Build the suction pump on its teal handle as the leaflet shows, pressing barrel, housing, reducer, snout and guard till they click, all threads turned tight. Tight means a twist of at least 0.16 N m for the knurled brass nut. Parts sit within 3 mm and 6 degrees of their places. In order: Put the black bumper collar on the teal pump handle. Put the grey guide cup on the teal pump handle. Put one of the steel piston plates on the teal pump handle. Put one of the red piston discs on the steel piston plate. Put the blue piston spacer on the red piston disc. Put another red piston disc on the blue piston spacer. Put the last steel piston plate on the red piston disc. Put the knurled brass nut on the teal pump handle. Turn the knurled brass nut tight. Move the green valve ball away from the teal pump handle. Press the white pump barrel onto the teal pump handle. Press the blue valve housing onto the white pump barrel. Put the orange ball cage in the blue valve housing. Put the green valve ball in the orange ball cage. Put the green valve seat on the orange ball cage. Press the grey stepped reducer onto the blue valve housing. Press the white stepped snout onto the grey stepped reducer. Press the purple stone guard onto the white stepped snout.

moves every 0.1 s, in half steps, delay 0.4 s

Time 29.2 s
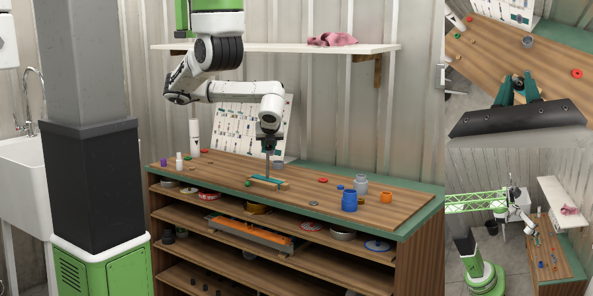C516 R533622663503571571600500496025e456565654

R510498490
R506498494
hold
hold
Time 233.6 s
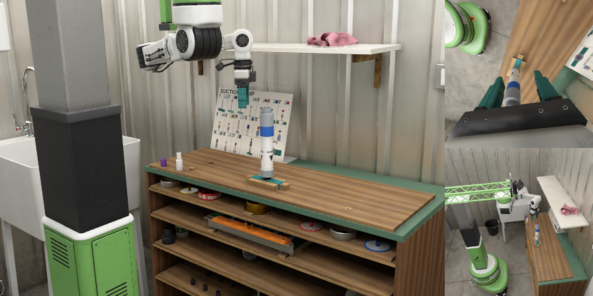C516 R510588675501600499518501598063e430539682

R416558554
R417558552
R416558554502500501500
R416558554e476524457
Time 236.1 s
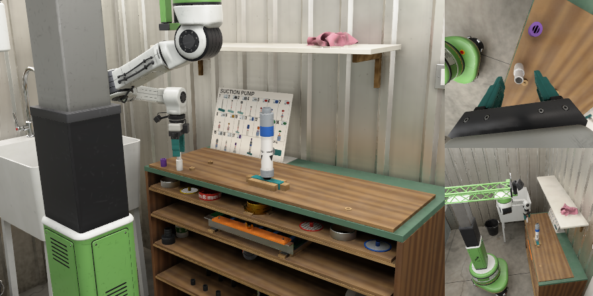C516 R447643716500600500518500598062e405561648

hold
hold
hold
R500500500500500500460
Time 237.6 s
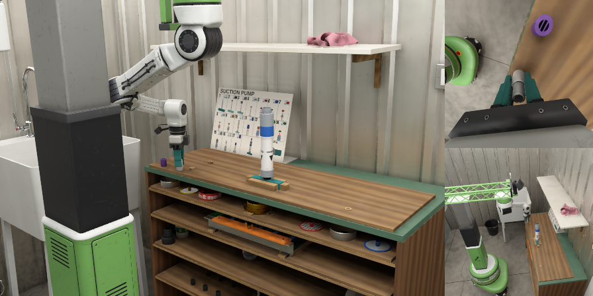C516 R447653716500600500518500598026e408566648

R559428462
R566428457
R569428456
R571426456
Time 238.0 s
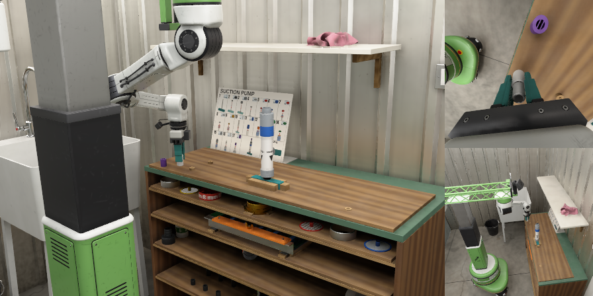C516 R449646715500600500518500598026e406563648

R571426456
R570428455
R569428456e514472536
R570428455e518474540
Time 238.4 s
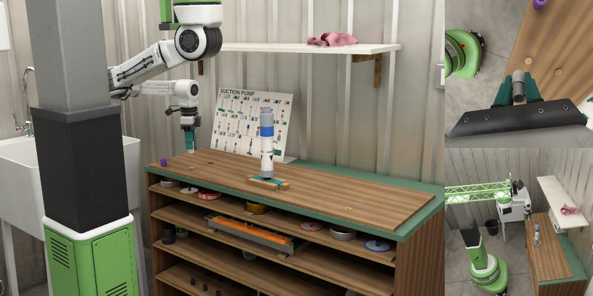C516 R462631706500600500518500598026e404558649

R570426455e525476544
R570428455
R570428455
R570428455
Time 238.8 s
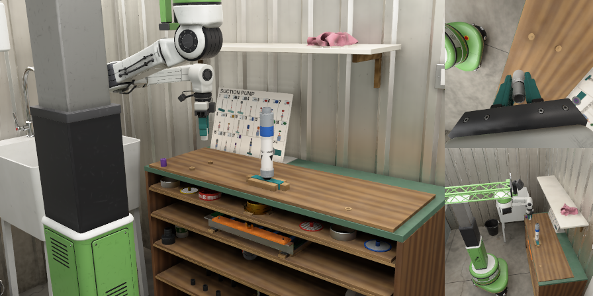C516 R476616697500600500518500598026e405553654

R569428456e549450563
R571430456e552430566
R572430454e569444565
R576434451e581478560
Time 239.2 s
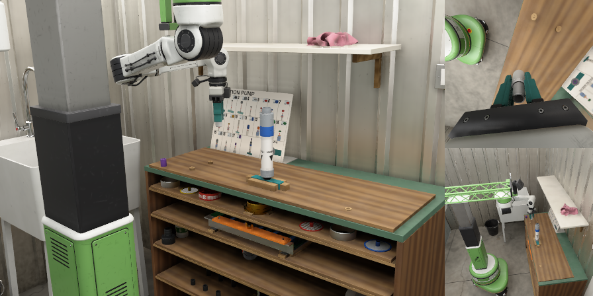C516 R491600687500600500518500598026e412548664

R576442451e593498555
R579450451e598494554
R576460451e605498546
R571470453e598500538
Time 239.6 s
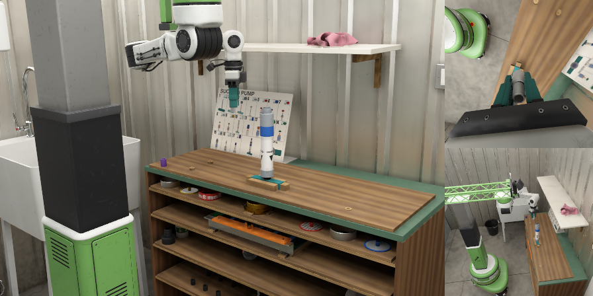C516 R505585678500600500518500598026e424537678

R560486460
R547502469
R531516481e536498509
R515526490e510496503
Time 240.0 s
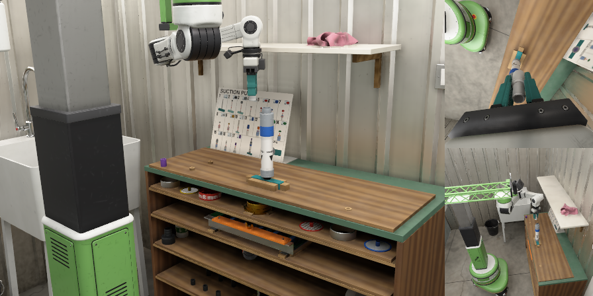C516 R522575668500600500518500598026e444536689

R504524498
hold
hold
hold
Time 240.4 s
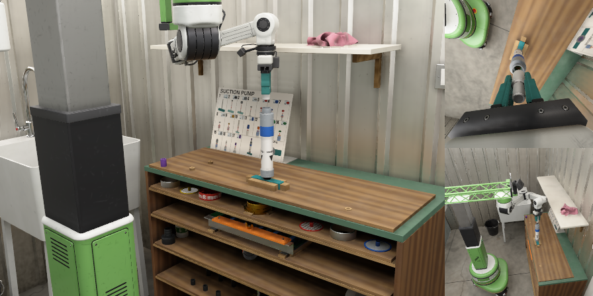C516 R532574661500600500518500598026e458535693

R497504498e496492500
R494510499e489490499
R494520499e488500498
R498526499e492508498
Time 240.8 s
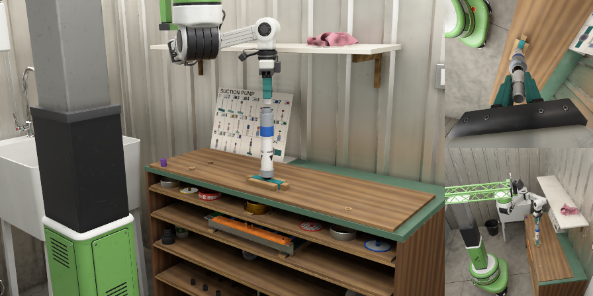C516 R532577661500600500518500598026e458536693

R501530498e496500500
R500528500e494500499
R498524499e494504499
R500518500
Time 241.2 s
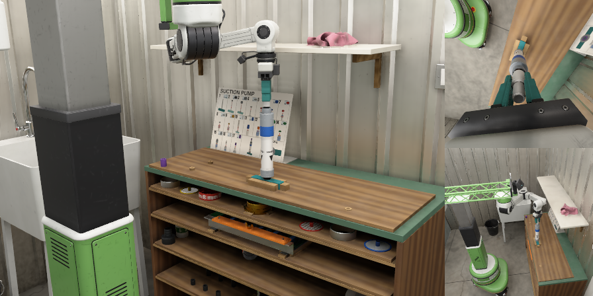C516 R531581661500600500518500598026e456535693

R500516500
R500520500500498500500
hold
hold
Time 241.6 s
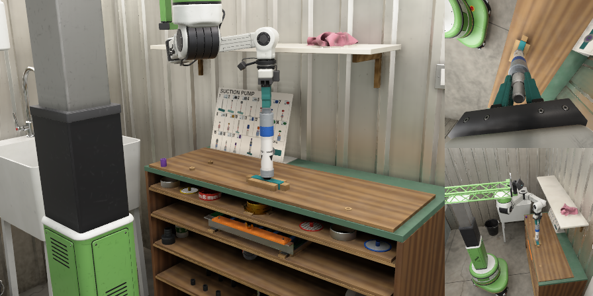C516 R531585661500600500518500598026e455535692

R500512500
R500504500
R500492500e500506500
R498484499e503508499
R498484499e503504499
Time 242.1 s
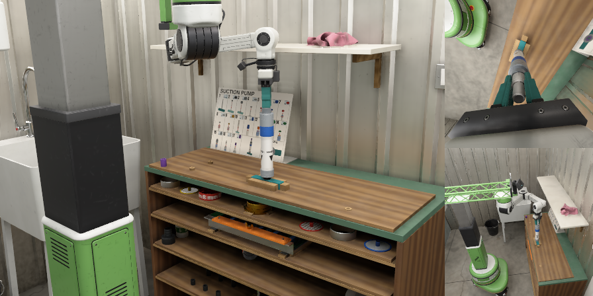C516 R531585661501600500518500598026e456535692

R500490500
hold
hold
R500506500
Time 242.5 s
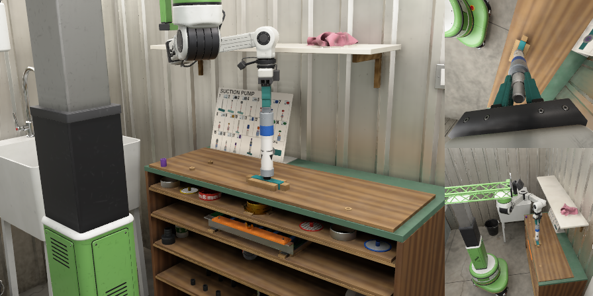C516 R531584661500600500517500598026e456536692

R500514500
R500512500
hold
hold
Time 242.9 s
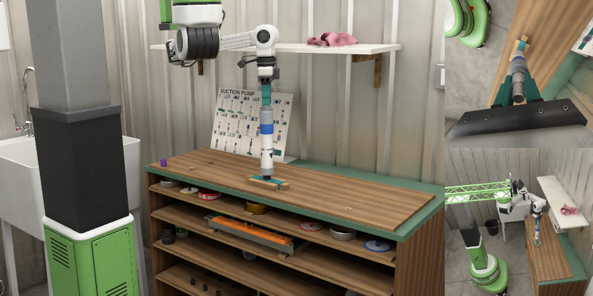C516 R531583661500600500517500598026e456536692

R500500500500500500516
hold
hold
hold
hold
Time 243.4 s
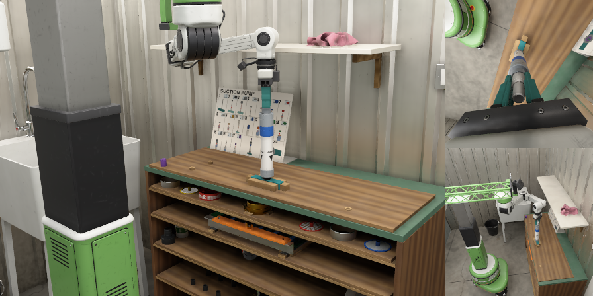C516 R531585661500600500517500598026e456538692

hold
hold
hold
R499468497
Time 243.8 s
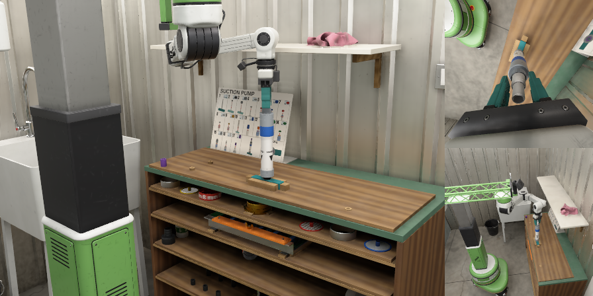C516 R531585661500600500517500598042e456538692

R499438497e510478506
R500422500e515484506
R498426503e519500504
R488442509
R472466516
R453492531
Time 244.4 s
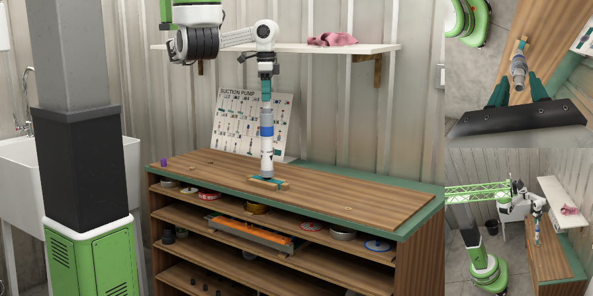C516 R531577661500600500518500598042e456535693

R437510542e416506473
R424526553e394506460
R416536558e386506449
R416546558e389506441
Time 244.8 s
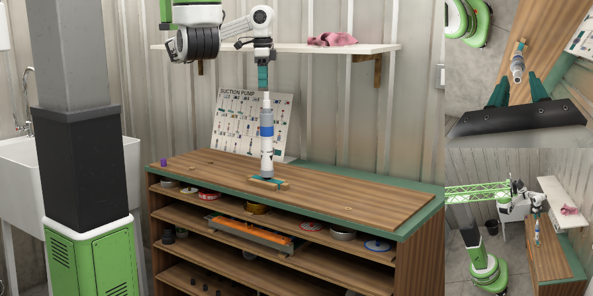C516 R529567663501600500517500598042e456534693

R417552556e399496438
R420558556e411492438
R420562556e425502439
R421562554e433514439
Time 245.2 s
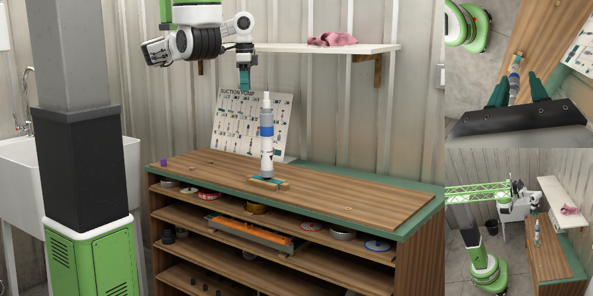C516 R512573675501600500518500598042e435536685

R422564552
R422564552
R424564553
R424564553
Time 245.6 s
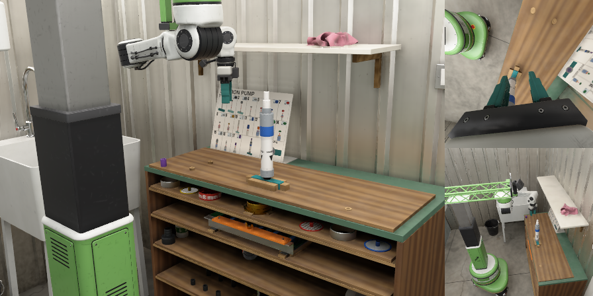C516 R495586686500600499518501598042e416536672

R424564553
R422564552
R422564552
R424564553
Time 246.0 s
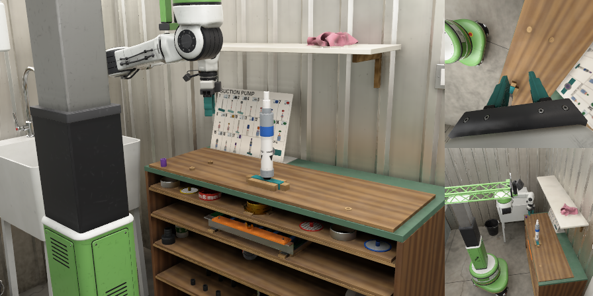C516 R479599697501600499518501598042e406542660

R424564553502500501500
R424564553
R424564553
R425564551
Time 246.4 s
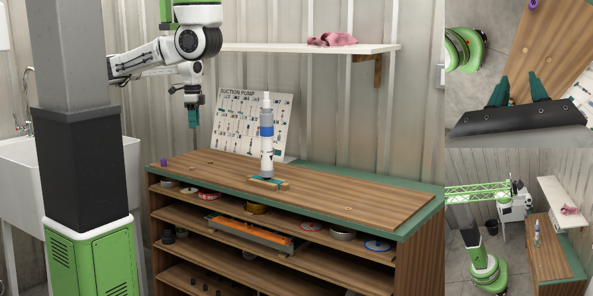C516 R462613708501600499518501598042e402548653

R427562551
R431556548
R438552545
R451548537
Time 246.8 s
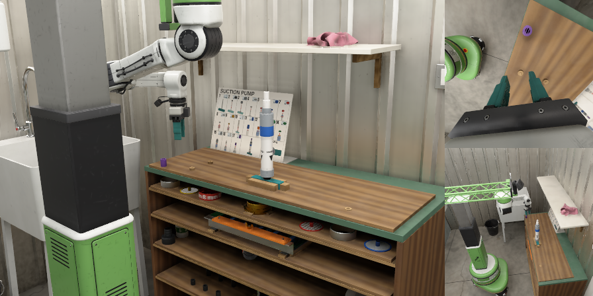C516 R446627719500600499518501598042e403553651

R466546527
R482542515
R493534508
R501520503
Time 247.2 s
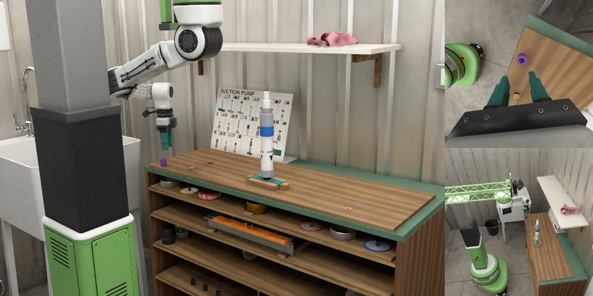C516 R432639729500600499518501598042e407558653

hold
hold
hold
R500510500
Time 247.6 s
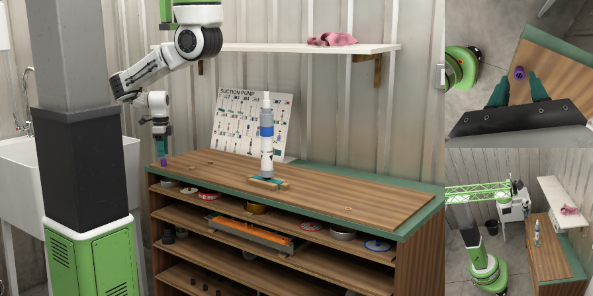C516 R429647732500600499518500598042e411562655

R498524499e508504507
R500534500
R500536500
R500532500
R500522500
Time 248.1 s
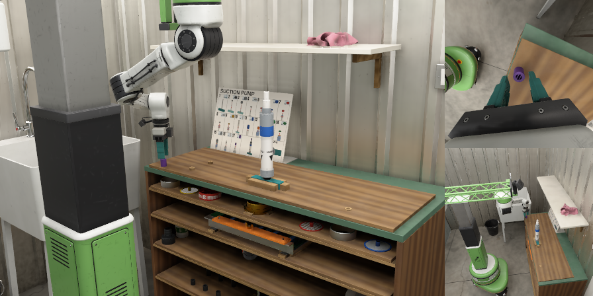C516 R429649732500600500518500598042e411563655

R500510500
hold
hold
hold
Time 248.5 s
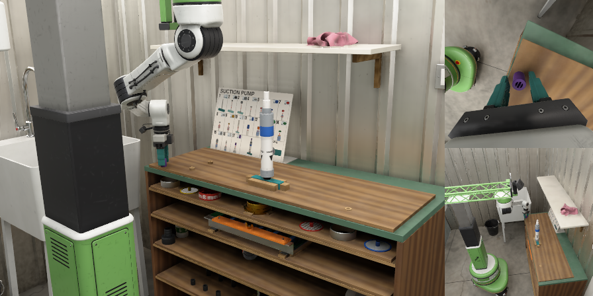C516 R428656732500600500518500598042e414566657

R500500500500500500460
R500500500500500500460
R500498500500500500460
R500498500500500500460
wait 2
